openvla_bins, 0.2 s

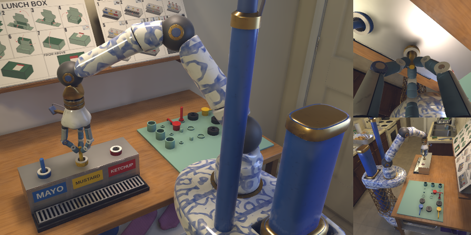R -309 97 1114, -2 88 47, 81 -26 52, 7, tips 0 -12 146, 10 5 146, -10 5 146. Base. Camera 790, 2 -88 -47

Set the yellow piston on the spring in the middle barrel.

128 128 128 128 128 128 0 128 122 132 135 133 133 121 132 133 128 128 128
